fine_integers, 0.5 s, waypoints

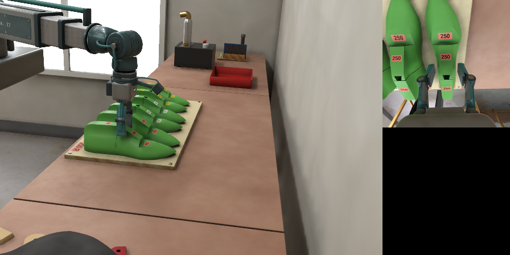R 591 -225 85, 0 0 -100, 0 -100 0, 51. Camera 907 -1310 493, -11 94 -33, 99 14 5
59123,-22498,8543,-31398,-36,25,5118

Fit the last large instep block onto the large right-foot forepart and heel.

59122,-22496,16372,-31399,-35,15,9600
